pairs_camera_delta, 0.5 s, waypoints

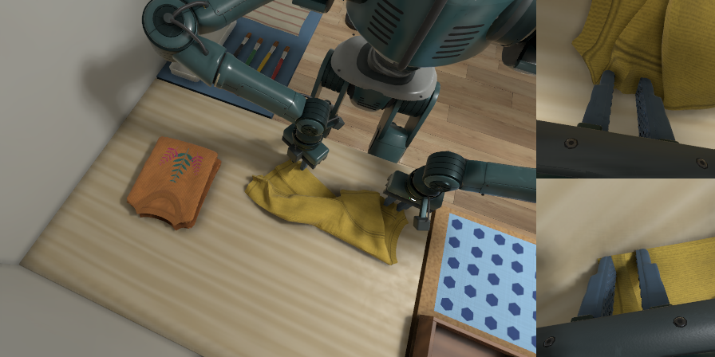R 87 -45 741, -2 38 92, 67 69 -27, 22. L 326 66 699, -1 38 93, -90 -40 15, 22. Base. Camera 684, 1 -38 -93

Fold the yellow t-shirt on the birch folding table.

R: position x=+0 y=+0 z=+2 rotation rx=+0.4 ry=+0.3 rz=-0.1 grip=-6 | L: position x=+1 y=+1 z=+2 rotation rx=+0.0 ry=+0.3 rz=-0.5 grip=-7 | base forward=+0 left=+0 turn_left=+0.0
